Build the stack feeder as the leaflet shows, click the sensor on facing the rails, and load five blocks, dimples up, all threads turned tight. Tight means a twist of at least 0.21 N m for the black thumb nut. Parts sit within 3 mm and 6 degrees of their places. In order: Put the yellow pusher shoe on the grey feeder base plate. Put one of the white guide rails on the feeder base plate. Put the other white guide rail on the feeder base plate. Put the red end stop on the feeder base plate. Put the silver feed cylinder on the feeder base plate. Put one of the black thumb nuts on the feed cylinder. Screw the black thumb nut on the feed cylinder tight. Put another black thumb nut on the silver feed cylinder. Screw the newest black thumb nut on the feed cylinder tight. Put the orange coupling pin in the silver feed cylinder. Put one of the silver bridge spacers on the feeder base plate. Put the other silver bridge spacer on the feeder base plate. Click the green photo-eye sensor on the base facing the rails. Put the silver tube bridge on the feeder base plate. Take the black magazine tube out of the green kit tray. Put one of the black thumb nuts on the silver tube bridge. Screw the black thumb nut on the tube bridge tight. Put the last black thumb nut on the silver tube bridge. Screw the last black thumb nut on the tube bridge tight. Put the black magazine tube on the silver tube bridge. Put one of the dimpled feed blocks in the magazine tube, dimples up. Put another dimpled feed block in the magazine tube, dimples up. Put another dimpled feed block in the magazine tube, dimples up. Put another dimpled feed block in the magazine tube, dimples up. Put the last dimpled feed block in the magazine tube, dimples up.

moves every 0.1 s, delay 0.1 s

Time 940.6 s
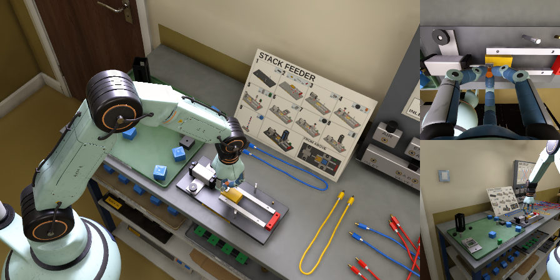C553 R511783418499600501539501408009t500485645i510506645m491505645e448663398

R500506500
R500505500
R500505500
R500505500
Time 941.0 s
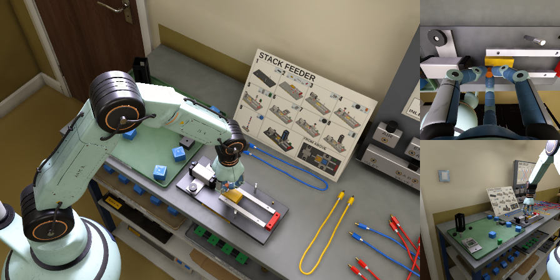C553 R511786418499600501539501408009t500485645i510506645m491505645e450664398

R500506500
R500505500
hold
R500500500
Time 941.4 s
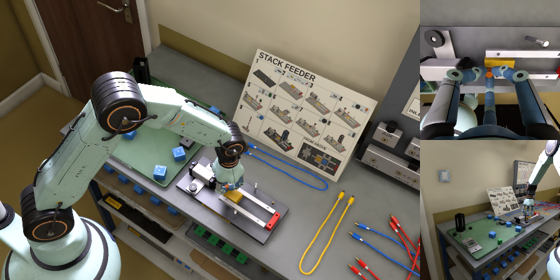C553 R511787418499600501539501408008t500486645i510506645m491505645e451665398

hold
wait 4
Rt500503499i494498497m507498497
Rt500501500i499500500m501500500
Rt500498500i502501500m498501500
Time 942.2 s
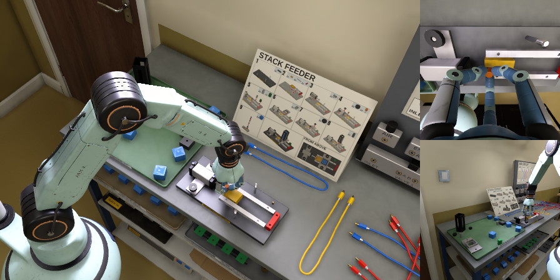C553 R511787418499600501539501408009t500485645i510506645m490505645e451665398

Rt500498500
hold
hold
Rt500502500
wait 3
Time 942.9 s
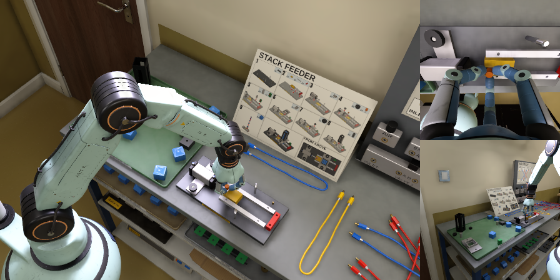C553 R511787418499600501539501408013t500484645i512507646m488506646e451665398

R500475500500498500500t500498499i503502500m497502500
R498450502500496500500t500497499
R492442508500493500500i503502500m497502500
R486448516499490500500t500497501i504502500m495503500
